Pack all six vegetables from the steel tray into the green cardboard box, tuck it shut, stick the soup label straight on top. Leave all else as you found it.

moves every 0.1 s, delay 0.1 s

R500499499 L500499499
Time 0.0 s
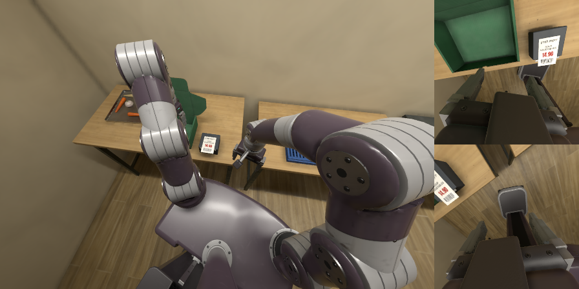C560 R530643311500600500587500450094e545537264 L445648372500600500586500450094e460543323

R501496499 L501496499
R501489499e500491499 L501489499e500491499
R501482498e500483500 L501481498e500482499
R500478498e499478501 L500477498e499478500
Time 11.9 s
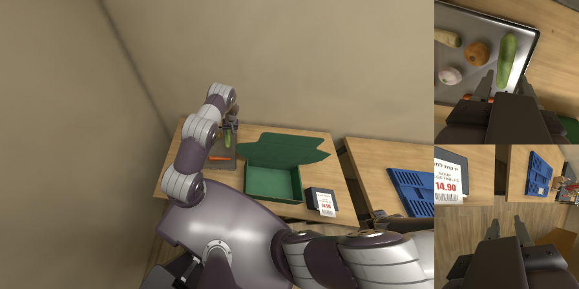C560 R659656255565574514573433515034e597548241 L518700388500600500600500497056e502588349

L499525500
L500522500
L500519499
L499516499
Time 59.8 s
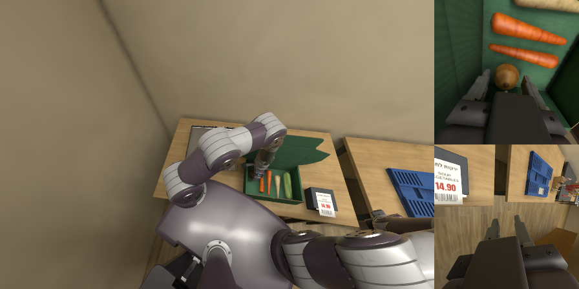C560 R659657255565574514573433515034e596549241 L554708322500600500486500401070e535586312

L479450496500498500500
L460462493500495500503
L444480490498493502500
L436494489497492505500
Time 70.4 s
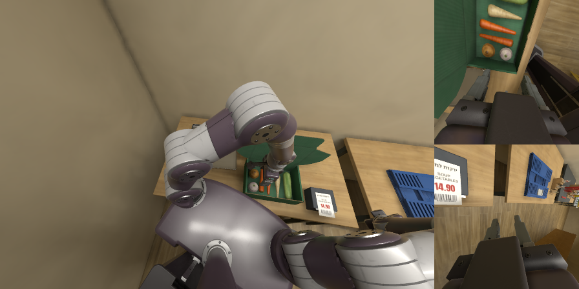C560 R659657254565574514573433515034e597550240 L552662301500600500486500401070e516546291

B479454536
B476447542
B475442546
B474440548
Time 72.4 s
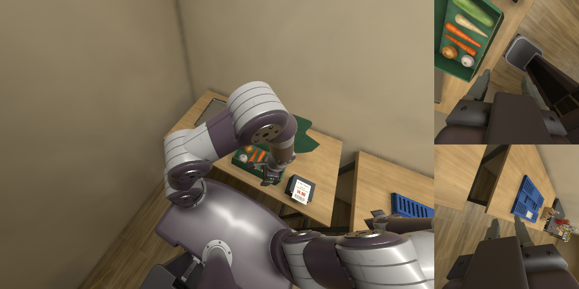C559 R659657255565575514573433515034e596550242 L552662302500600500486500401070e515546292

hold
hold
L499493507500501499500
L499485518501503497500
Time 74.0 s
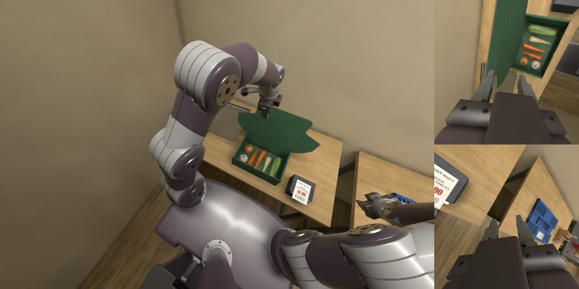C559 R652655275543584532583449524041e597545246 L556618367529591529458539418053e495536303

R483496540507488514500 L518522534
R482496539507488514504 L507533514504501498492
R481495538507489514500 L499537501503500497500
R481493538507489514500 L496535495505501496490
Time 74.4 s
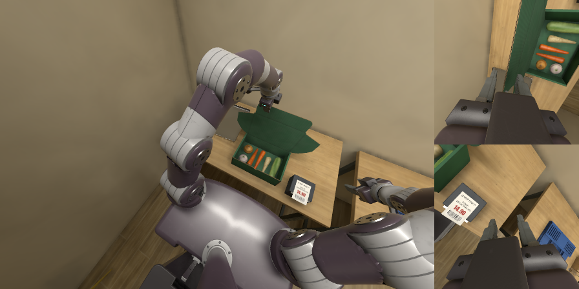C560 R645654292519587545587463534045e599544250 L562628378532588535456547423042e501543312

R482493539507489514500 L494525492512502491500
R482494539507488514503 L492521488519503486481
R483495540506488514500 L493523489521503483500
R484494542506489514500 L494530492520503484493
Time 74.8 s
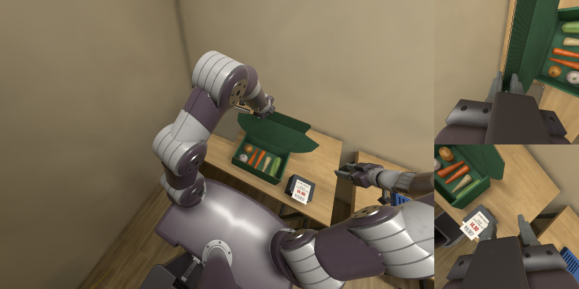C559 R639652309494584554586477545048e604548259 L561633377548570553464571440019e500543312

R483494544506489514500 L498521499522504483500
R483493542507489514504 L497512498523503484497
R483492538507489514500 L495509495524502484500
R483491536507489514500 L495509494525502484500
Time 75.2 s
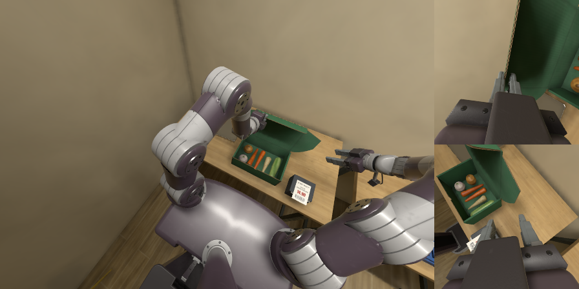C560 R632650323472577557582488555052e607556264 L559640373562542567478591464013e503552313

R483491536507489514500 L496510495526501484500
R484492536507490513503 L496510497526501484500
R488494528506492510500 L497509498521500487500
R491495518505495507500 L496507498514500491500
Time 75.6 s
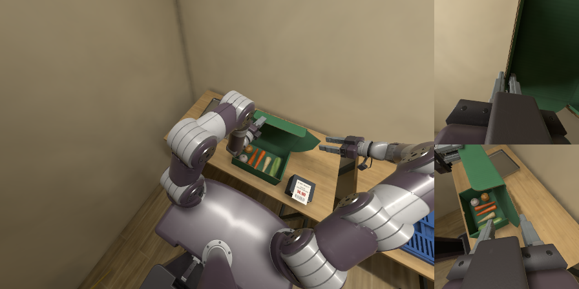C559 R627647338450565557574498567055e611568273 L559643372568500573500600500013e512574322

R494496508 L497503497507500495500
R496497502501499501500 L497501497503500498500
hold
hold
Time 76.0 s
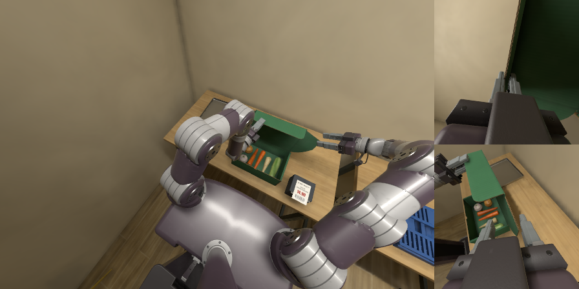C560 R624646343443559557571500571055e612572275 L558644371568484572508599514013e514585324

R499500500 L499500502495501502505
L499499503489503505517
L498496503482504509500
L498495502477505512512
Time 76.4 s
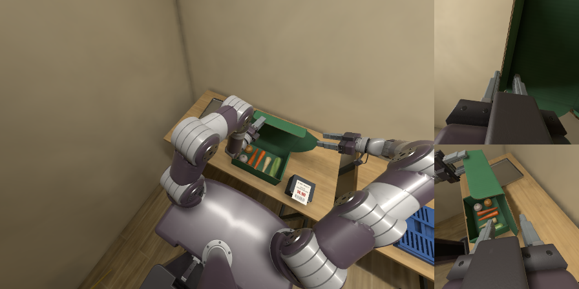C560 R624646343443559557571500571055e612572275 L558644372570495571503600504030e512580323

L497494501475506514500
L495494502474508514500
L489494507474511510500
L481494513474513506500
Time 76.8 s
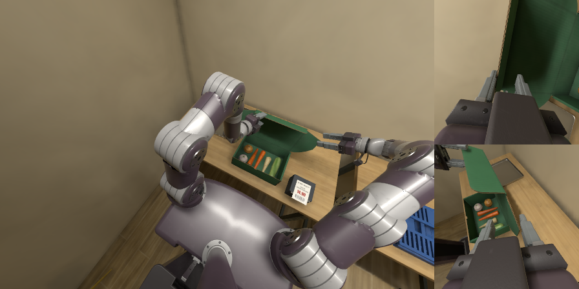C560 R624646343443559557571500571055e612572276 L557641373574532559484594470043e502559320

L474495518475515504500
L470496521475516502503
L469499521475515501500
L471502521474513502503
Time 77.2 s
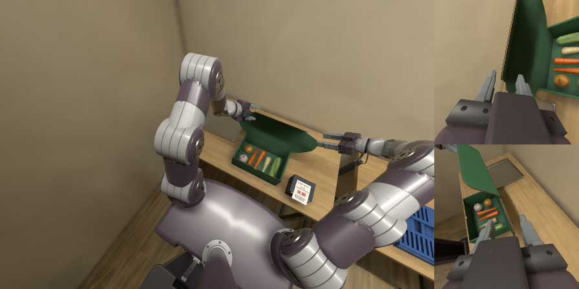C560 R624646343443559557571500571055e612572275 L547639380582551527471577443046e489551326

L478505517473506503500
L484507514472498503503
L489507512471494503500
L490507512471493504500
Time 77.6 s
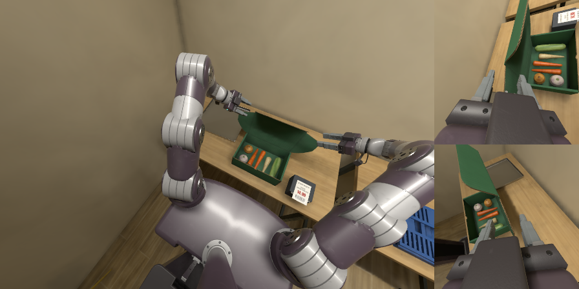C560 R624646342443559557571500571055e612572275 L539641387581558502464553423052e483557338

L492507512471493504500
L492507512473493503504
L494506510478495502500
L496504506485496502500
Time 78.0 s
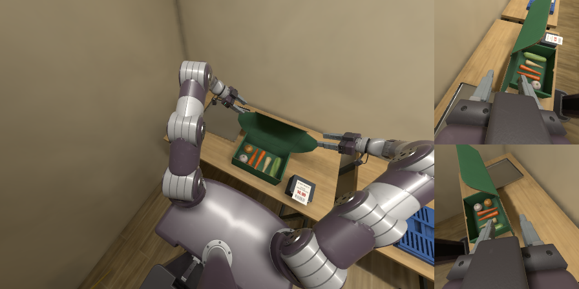C560 R624646342443559557571500571055e612572275 L535645393578560483472510405056e482567347

L498501502492498501500
hold
hold
R499499499
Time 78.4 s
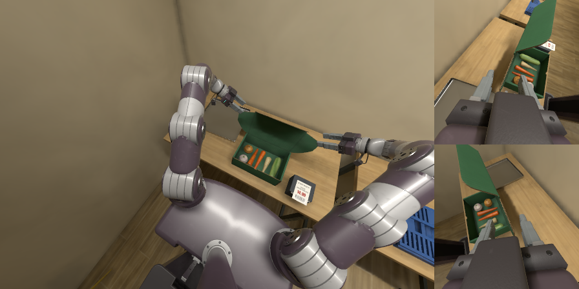C560 R624646342443559557571500571055e612572275 L535646394578559478474500404056e482572350

hold
hold
hold
L500499499
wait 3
R498508500 L502508497500499500500
R495517502500501501494 L505518496499499500494
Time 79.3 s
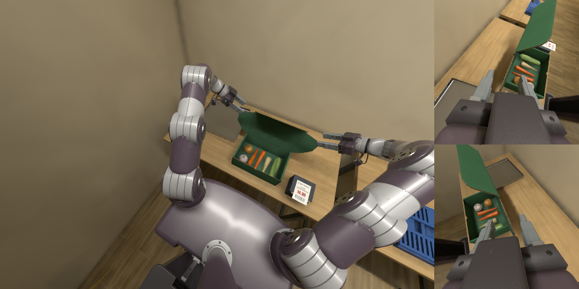C560 R624646342443559557571500571055e612572275 L535646394578559479474500403056e482572350

R493527504499501501500 L507527495499499501500
R493533505498501501483 L508532495499499501489
R494530504 L508529495499498501500
R494522503499501500495 L506523495499498501494
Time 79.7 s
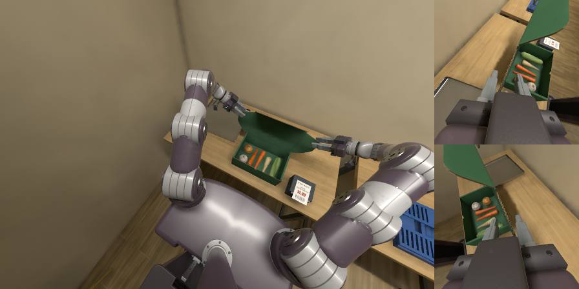C560 R622657344443559557571502570038e613579278 L538656393578559479475498403039e484578352

R495511499500504500500 L502512495500496500500
R496503496500509500491 L499503495500492500492
R495498494500515499500 L496498492501485500500
R492498492500520499490 L496497489501480500490
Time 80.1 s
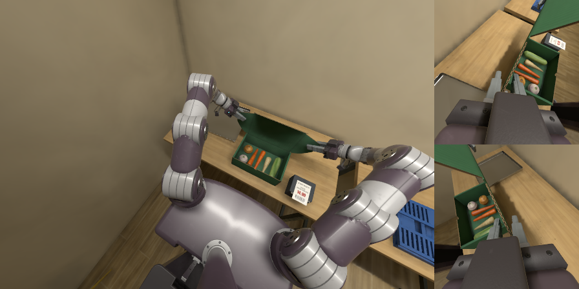C560 R620663345446559560576503565024e613580278 L539663391579559484482497402025e485579352

R491498491500522499500 L496498487500478501500
R490498491499523499500 L498498487500478501500
R489498492499523500500 L499499487500478501500
R488498493499522500504 L500499487500479501504
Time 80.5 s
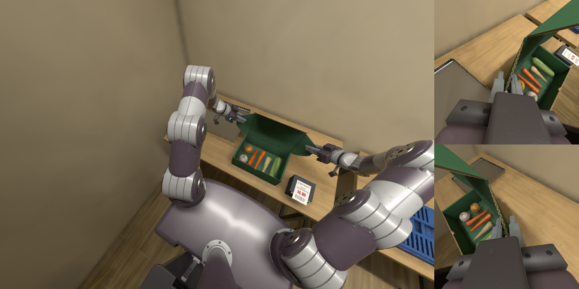C560 R617663342468560573592502539016e609569276 L538662387580560509513498401016e485569346

R486499493500519499500 L501499484500481500500
R482499493500516499507 L502499481500485500508
R477499493500512500500 L505499477500489500500
R474498495500509500500 L509498474501492500503
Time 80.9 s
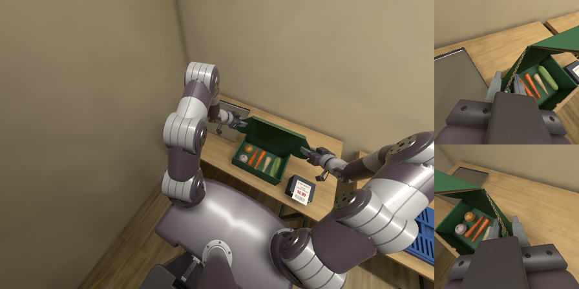C560 R613663339488560579599502514026e602562277 L538663382575560528537498407025e489563338

R475498497500506500500 L510498476501494500500
R479499499500504500500 L510498482500496500500
R487499500 L507499489
R495499500500499500508 L503498496500501500505
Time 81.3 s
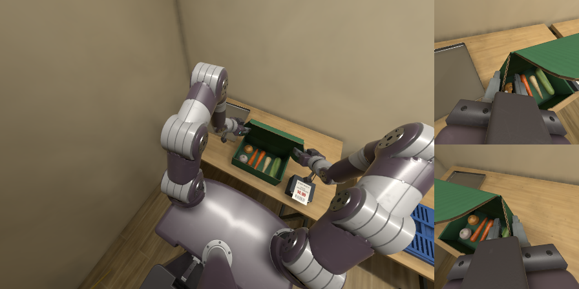C560 R602662338498561579600502501026e594559280 L542662372570561537548499412029e494560332

R504498499501494500500 L497498503500506499500
R514498496501490500507 L489498511500510499507
R523497487501487501500 L477498514500514499500
R528496478501484501500 L466496514500516499500
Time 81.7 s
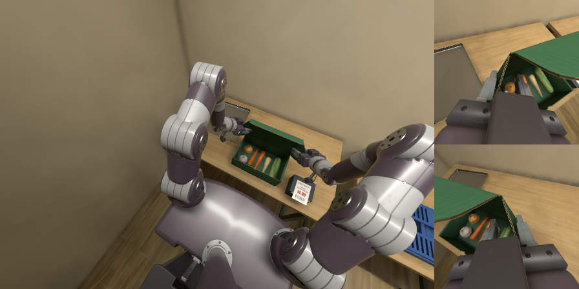C560 R604662337493561579600501508042e597560279 L540662373572561533542499409042e491561334

R528494471502484499500 L461494510502516499500
R525493471503484496500 L463493507505516500500
R520494481505482493500 L473494508508517500500
R518495494507481490497 L485496513512519499497
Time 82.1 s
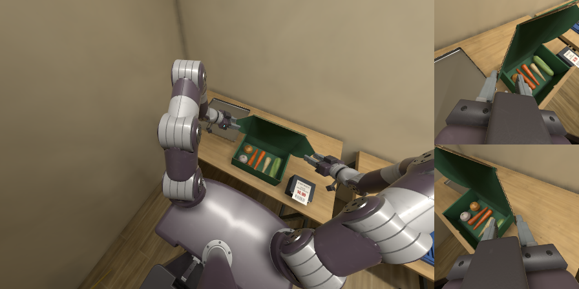C560 R616660326477559577595499530042e609561267 L526660378579559517520501402042e477562341

R517498502508480489500 L493498517513520498500
R517498506508480489500 L496498519514520498500
R518499510506480488500 L500498521514519500500
R520500515505481486500 L504499525515519502500
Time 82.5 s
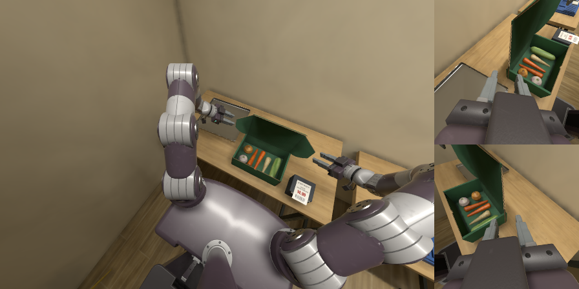C560 R623659326463556574581481555039e615567265 L521659385583556504492519402039e473568346

R521501523505483484500 L510501529516518504500
R518502528504484484503 L516503529515516505503
R506504529503487487500 L522504519512513504500
R492504527502491491503 L527503506509509503506
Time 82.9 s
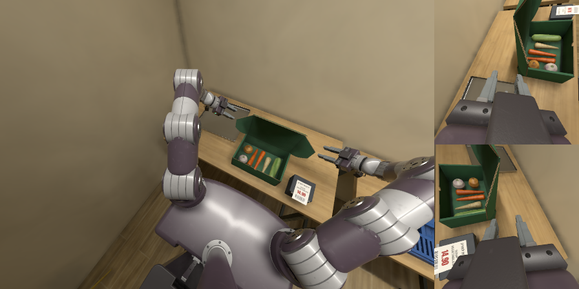C560 R632660335456560567558462572042e617575270 L525660396580560494465538414039e476576351

R483503520501494495500 L526502496506506501500
R482501513501497497500 L521501491503503500500
R487500506 L511501492501501500500
R494500502500500500500 L504499496
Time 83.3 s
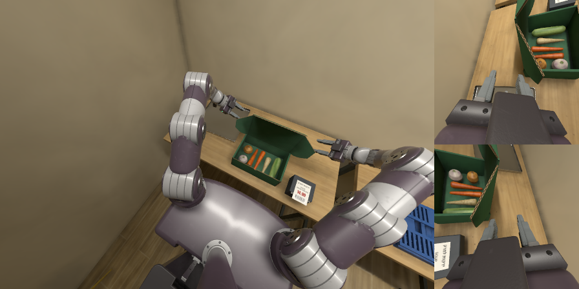C560 R627662344455563563546456577045e613577276 L535662397577563491455544422045e483578351

hold
R500499499
hold
hold
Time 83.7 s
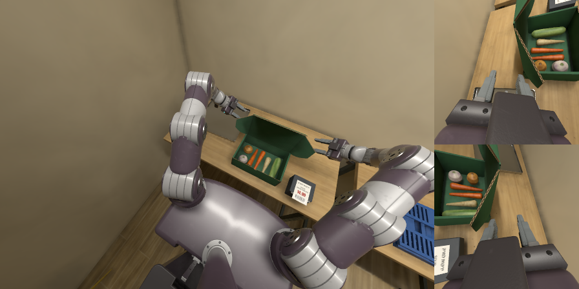C560 R626662345455563563546456577045e613577277 L537662396577563491455544423045e484578351

hold
R500499498
hold
hold
hold
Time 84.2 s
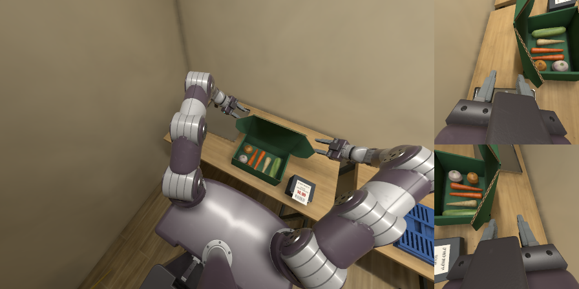C560 R626662344455563563546456577045e613577277 L536662396577563491455544422045e484578351

R493498495501499499509 L498499492502500499509
R486497492503499498524 L497498485503500499523
R480496489504500497500 L497496477504500498500
R476495488505500497517 L498495473504499497517
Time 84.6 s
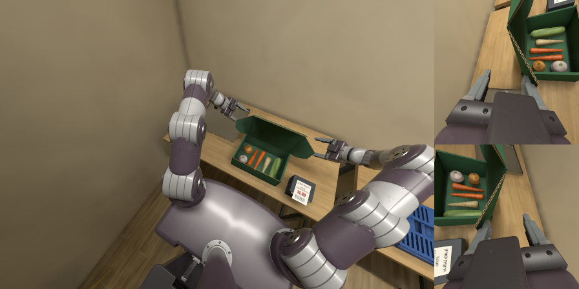C560 R622662342456562564544453576069e612575276 L536662392578563493456547424068e483575349

R473495493 L504495473503499498500
R471496500501499500506 L512496475502500499507
R471497505501499500500 L518497478501501499500
R473499507502500499494 L520499480501501499495
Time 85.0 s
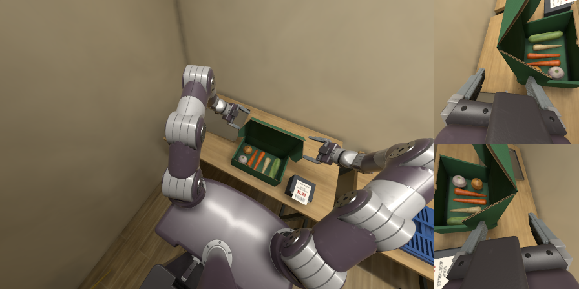C560 R612660341457561567543449574092e608568276 L539660382579561497458552426092e485569345

R474503504502500499500 L517503479501500499500
R476507499502500499483 L512507478502500498485
R481511491502500500500 L503511479
R485515486502499500488 L496515480501500499488
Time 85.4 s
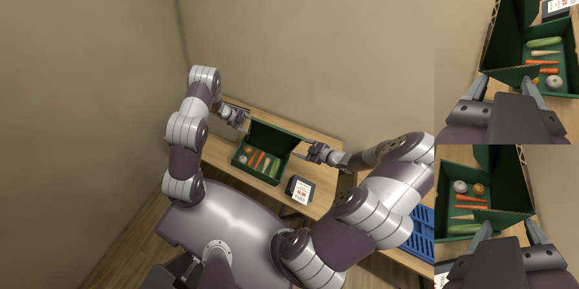C560 R602662342459560569542446573072e603566279 L545662374580559499458555427073e489567342

R488518484503499499500 L492518482502500498500
R489520484504500498492 L493520483504501498492
R490521486505500497500 L493521484506501497500
R490520487506499496496 L493520485507501497497
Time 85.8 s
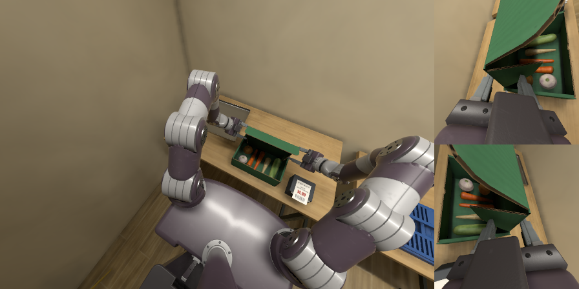C560 R598669336460557572541441570054e606570280 L542669367582557501460559430054e488571343

R491519488505497494500 L494519487507502498500
R493518489504495492500 L495518489508505500500
R494518491503492490500 L495518491510508503500e502511506
R495518492501491489500 L496518492511510505500
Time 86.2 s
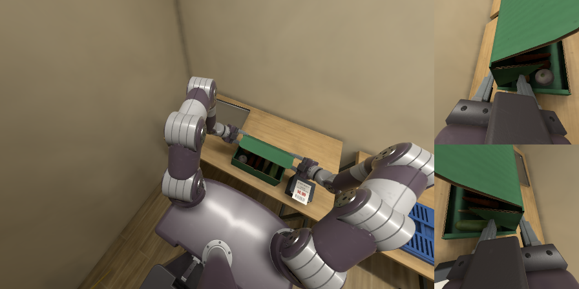C560 R595676331461555574531432566050e609576279 L539677363584554504459568439051e487577344

R496515494500492490500 L497515494509508505500
R498510495500494493500 L497509496506505503500
L497503497503503502500
R499501498500499499500 L498501498501501501500
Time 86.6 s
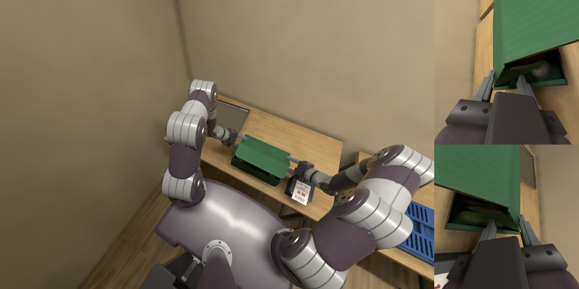C560 R594683328461559571516428568051e609580280 L537683360581559502449572452051e487581345

hold
L500499499
L498499500
L491497502499498498500
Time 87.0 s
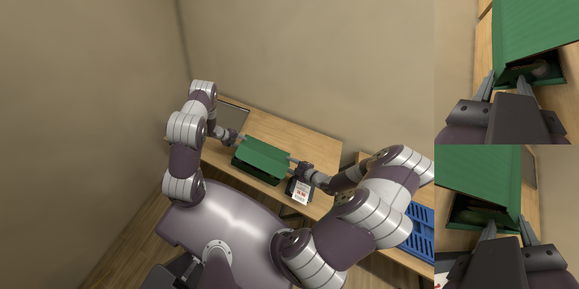C560 R594683328461559571515428568050e609580280 L537683360581559502449571453051e487581345

L482495505497496497506
L473487505496494497500
L470477502496492498511
L479462492497489501500
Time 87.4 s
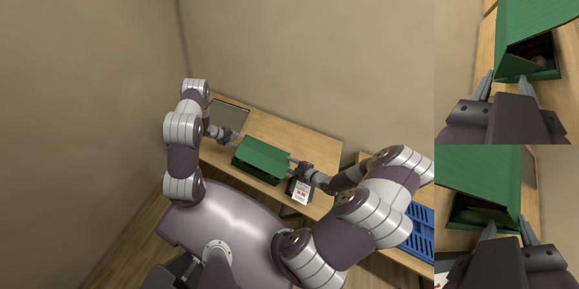C560 R594683328461559571515428568050e609580279 L529679362582556505454571446063e480580346

L490450481498488505506
L500445473498487507500
L508448469498487508500
L522464467500487511500
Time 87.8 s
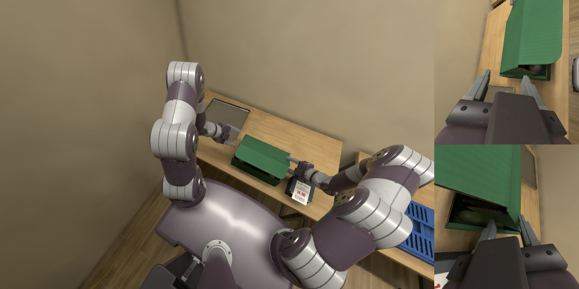C560 R594683329461559571515428568051e609580280 L525659354576563518460566436069e478558332

L534480466501488514500
L538493468501489515500
L536500472501490514500
L534504475501491513500e524499468
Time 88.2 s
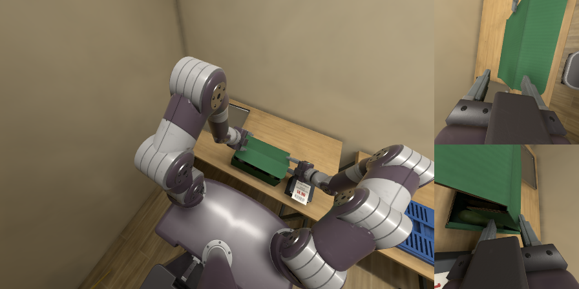C560 R594683329461559571515428568051e609581280 L539652342557576531459559430069e490544307

L531506476501493512500e529500480
R500499498500500500505 L528509477500494510500
R507498494500502502500 L521514482500496505500
R516496491499504505514 L514518488
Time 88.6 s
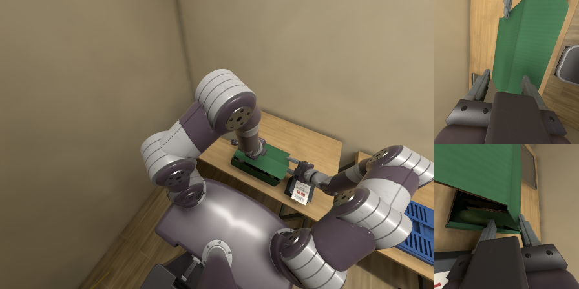C560 R595683328461559571516428568056e609581280 L552657332540584537457553427069e502544297

R527493497497506507500e506500492 L509518492e522513504
R535491509495507508511e508499493 L507515494e512507503
R535491529492507507500e504500498 L503509497499500499500e509508503
R529492547489506507510e493502519 Le502502502
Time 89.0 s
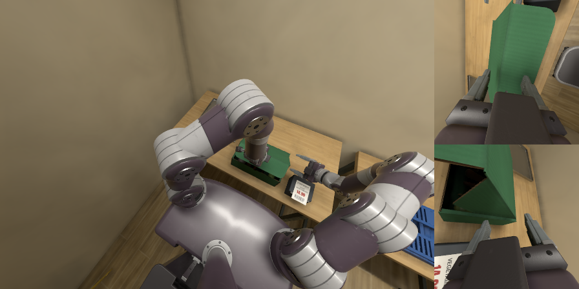C559 R605681328461558572527433569076e613581276 L556663330540584538457553427069e511549298

R525491557488506506500e489507525 L499501501
R522493559487507505507e492506514 Le501501501
R510497558488507504500
R494501558489506502500
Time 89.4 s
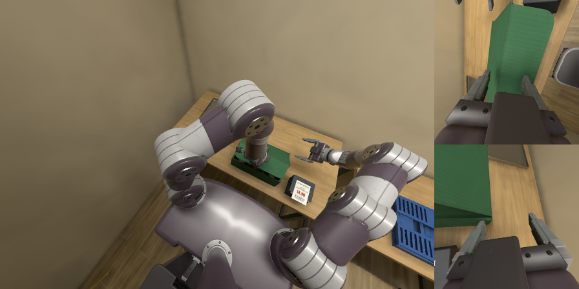C560 R618678353461567563541451577093e610584284 L556664329540584537458553426069e512550298

R472508551489506498500
R457512543490505495500
R449514536490504495500
R449516532490504495500
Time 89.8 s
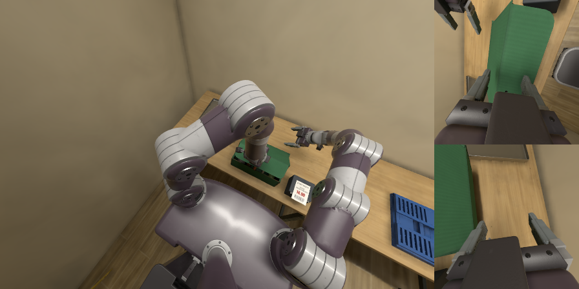C560 R606682373467577554546463581093e599591296 L556665329540584537458553426069e512550298

R457517524493503496500 L499499500
R467519515496502497500
R476520507498501499500
R481521502
